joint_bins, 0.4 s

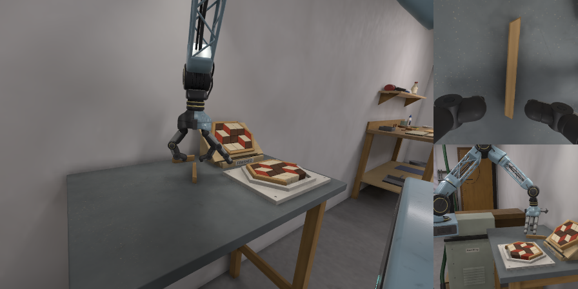R joints -18 40 -34 106 31 44 96, 705 -76 66, 1 0 -100, -62 -79 -1, 40, tips 0 -33 158, 30 124 157, 0 31 160, -30 125 157. Torso joints 506. Base. Camera 183 343 295, 68 -69 -24, -70 -71 7

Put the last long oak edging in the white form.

137 136 129 116 129 133 124 68 128 128 128 128 128 128 128 128 128 128 128 128 128 128 128 128
